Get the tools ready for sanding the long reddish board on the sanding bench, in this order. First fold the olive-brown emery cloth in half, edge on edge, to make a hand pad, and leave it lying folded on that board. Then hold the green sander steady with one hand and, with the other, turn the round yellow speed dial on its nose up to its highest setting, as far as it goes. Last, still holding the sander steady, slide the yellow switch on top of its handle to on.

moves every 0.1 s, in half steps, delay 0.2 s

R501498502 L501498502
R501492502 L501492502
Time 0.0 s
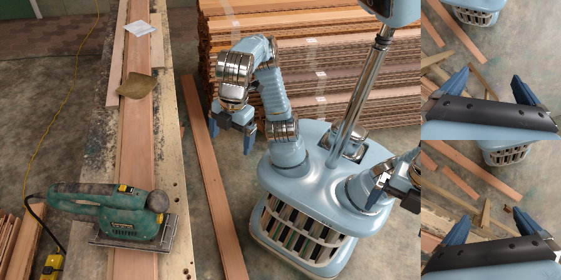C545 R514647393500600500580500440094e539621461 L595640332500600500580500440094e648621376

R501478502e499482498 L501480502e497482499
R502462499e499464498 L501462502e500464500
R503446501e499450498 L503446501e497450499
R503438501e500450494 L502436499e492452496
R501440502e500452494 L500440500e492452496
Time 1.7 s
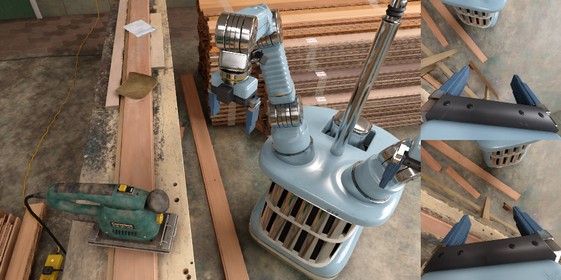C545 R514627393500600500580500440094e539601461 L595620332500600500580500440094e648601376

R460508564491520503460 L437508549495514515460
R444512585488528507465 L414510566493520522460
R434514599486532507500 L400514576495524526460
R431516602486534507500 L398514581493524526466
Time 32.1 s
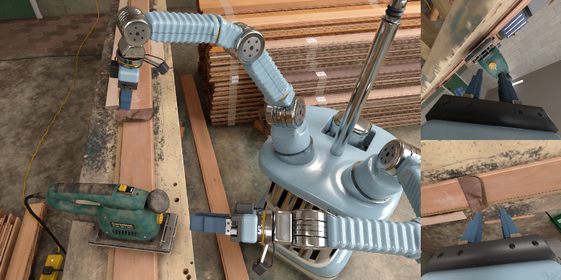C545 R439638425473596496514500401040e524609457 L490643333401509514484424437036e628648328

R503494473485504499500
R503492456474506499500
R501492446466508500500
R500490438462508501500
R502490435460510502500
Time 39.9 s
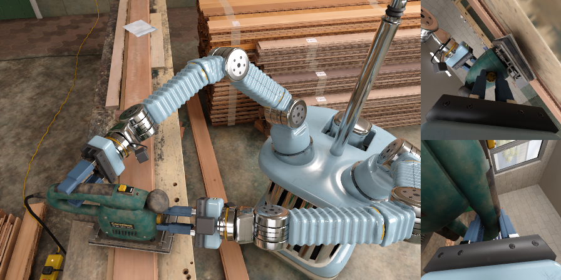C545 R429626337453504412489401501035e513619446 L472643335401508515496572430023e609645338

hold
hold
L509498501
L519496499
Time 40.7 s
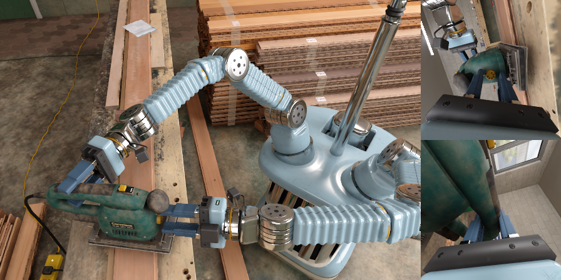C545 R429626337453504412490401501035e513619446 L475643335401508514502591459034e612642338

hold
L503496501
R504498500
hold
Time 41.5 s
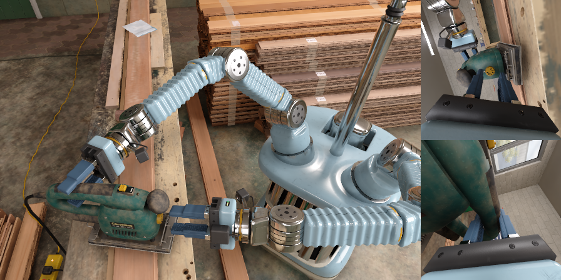C545 R429626336453504412490401501035e513619446 L479643334401508514502591458034e617642336

L509480495462502506500
L509484490460504506500
L509482495460504506500
L509476501460504506500
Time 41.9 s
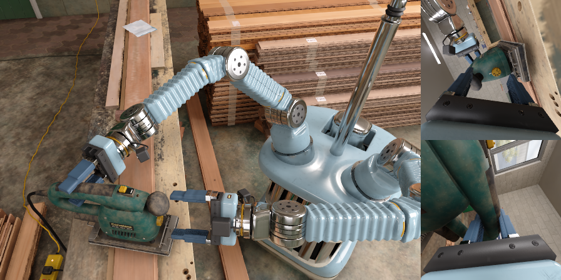C545 R430626337453504412489401501035e513619446 L480639335401508514499581442078e617640337

L509474501460502506500
L508476499460502506500
R501498497501502502500 L508476499460504506500
L508476499460504506500
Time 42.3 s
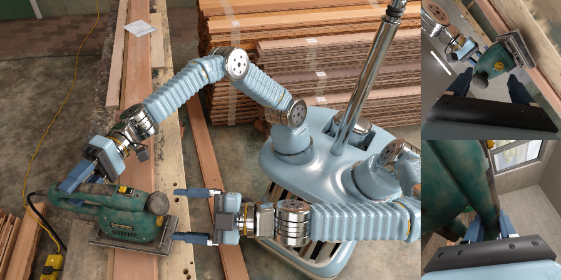C545 R430626337453504412489401501035e513619446 L481636334401509514494563423078e618639337

L510474498460504506500
L509474501460504506500
L508476499462504506500
L508478499462504508500
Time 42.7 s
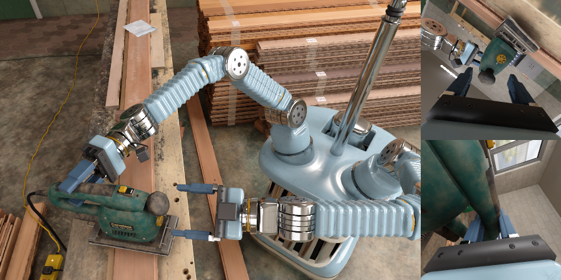C545 R430626337453504412489401501035e513619446 L483632334401509514491540409078e619638337

L506478500462504508496
L498480501464502507500
L484482504468502506500
L467490508480502503500
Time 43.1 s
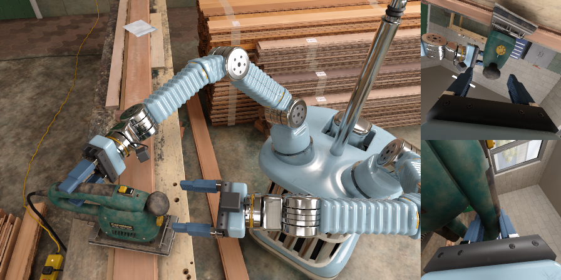C545 R430626337453504412489401501035e513619446 L484628334401509515487515402074e619638337

L452496509
L450500510
L460500506
L478500504
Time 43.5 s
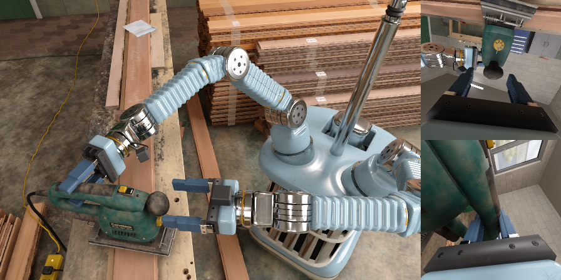C545 R430626337453504412489401501035e513619446 L478626334401509515485500401074e613640339

hold
hold
L502496499500500500460
L502496499500500500460
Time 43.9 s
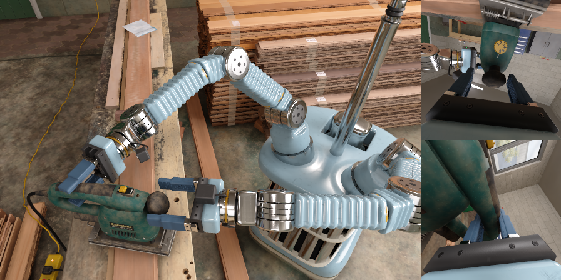C545 R430626337453504412489401501035e513619446 L472627335401509515485500401074e606642342

L503496501500500500460
L503496501500500500460
L501496504500500500490
L501496504500500500490
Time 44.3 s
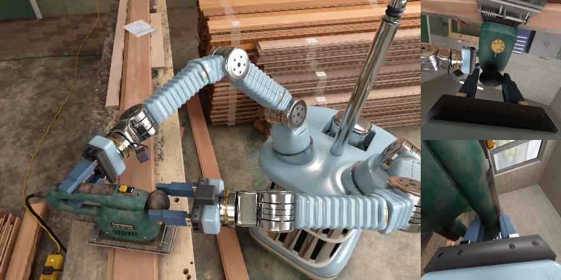C545 R430626336453504412489401501035e513619446 L472627335401509514486500401049e606642342

L503496503500500500490
hold
hold
hold
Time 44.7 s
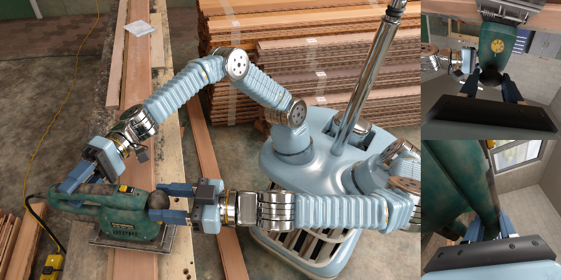C545 R429626336453504412489401501035e513619446 L472627335401509514486500401049e606641342

hold
R503496501500500500500
hold
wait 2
R503496501500500500527
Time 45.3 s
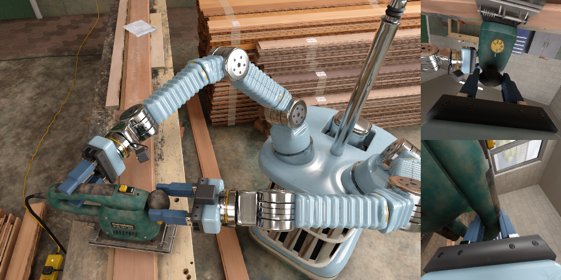C545 R429626336453504412489401501035e513619446 L472627335401509514486500401049e606641342

hold
hold
hold
hold
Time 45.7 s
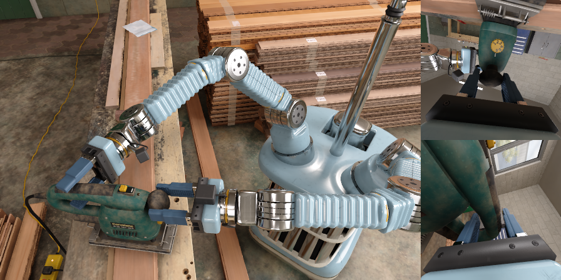C545 R429626336453504412489401501059e513619446 L472627335401509514486500401049e606641342

hold
R507496508
R516496526504500500500
R526492546506500500500
R535488560509500497500
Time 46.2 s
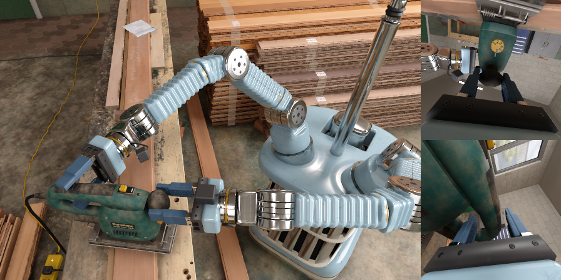C545 R430626337453504412489401501062e513619446 L472627335401509514486500401049e606641342

R541482553511500494460
R547470534516496492460
R547462512520494490460
R549452499524492489460
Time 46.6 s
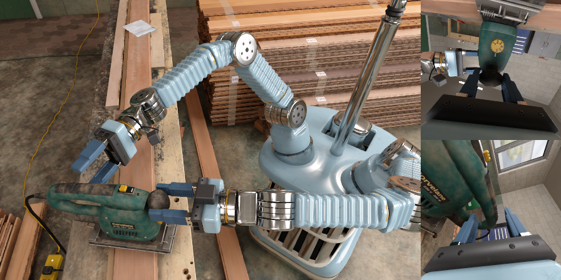C545 R436624347453511412487401495053e519612455 L472627335401509514486500401049e606641342

R550446492527492486469
R551444487529492485500
R547450483529494485500
R537470473520496490500
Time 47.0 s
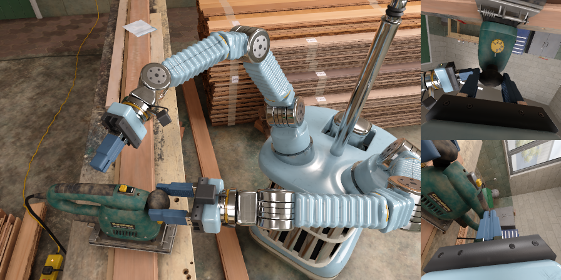C545 R445615347460527413480404479000e527607452 L472627335401509514486500401049e606641342

R525492463511498494500
R513508461
R507510467
L501496504
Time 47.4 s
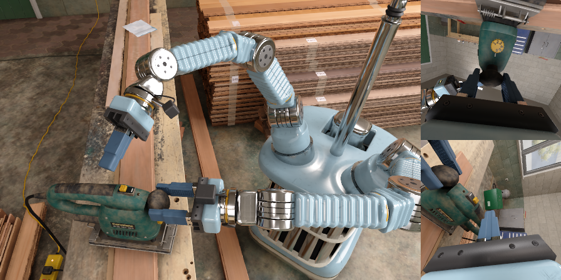C545 R451611341464540416475409467000e530608443 L472627335401509513486500401049e606641342

R504498494
hold
hold
hold
hold
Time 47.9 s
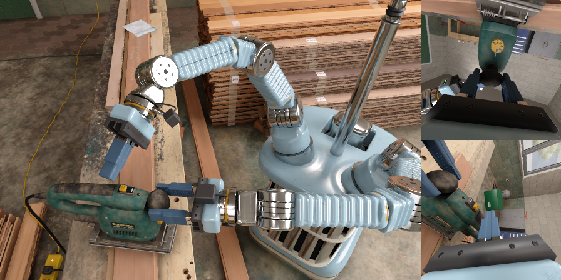C545 R452612338464540416475409467000e530609440 L472627335401509513486500401049e606641342

hold
L503496503
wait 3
R500506496500492500500
R499516492500486500500
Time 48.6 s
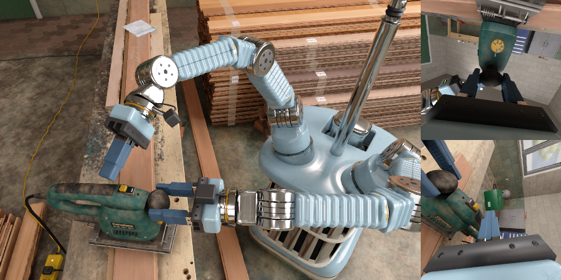C545 R451612338464540416475409467000e530609440 L472627335401509513487500401049e607641342

R499522492500488500500
R503518497
R504508500
R505502502
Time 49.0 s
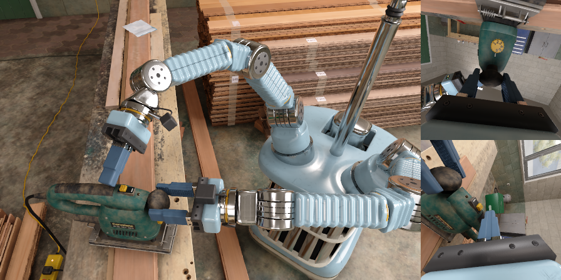C545 R451616337470540414477409466000e527611440 L472627335401509513487500401049e607641342

R511498500
R516496498
R521496499
R523496500
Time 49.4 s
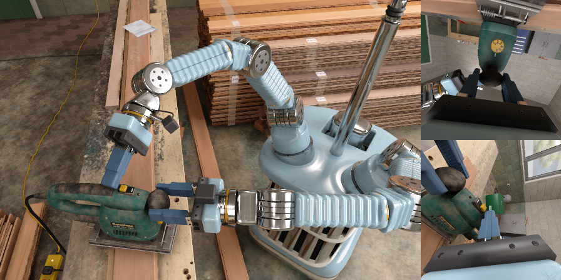C545 R452617337470540413477409466000e527611441 L472627335401509513487500401049e607641342

R523496500
R523496500 L501496502
R519496499500498500500
R511496500
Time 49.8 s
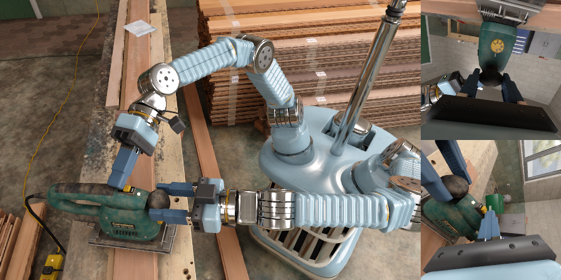C545 R455617337469540414478409466000e529609442 L472627335401509513486500401049e607641342

R504490500
R501482502
R500464506
R500452513
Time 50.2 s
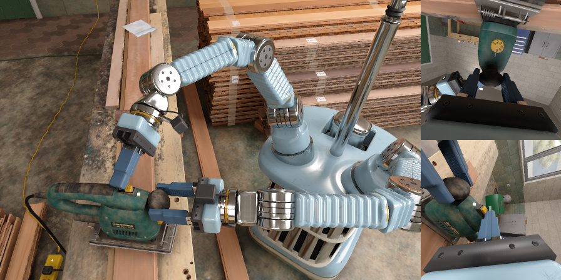C545 R456617336470540414478409466000e530608443 L472627335401509514486500401049e607641342

R500450534
R501452555
R503454565
R505462558
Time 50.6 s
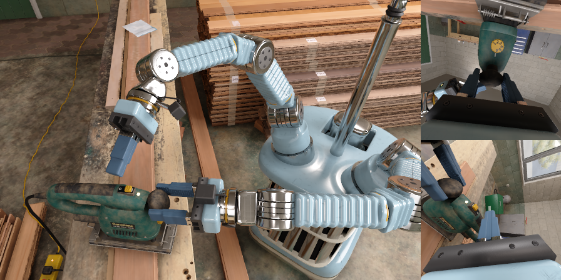C545 R455609340470540413478409466000e530609442 L472627335401509514486500401049e606641342

R503474544
R503480531
R502488516
hold
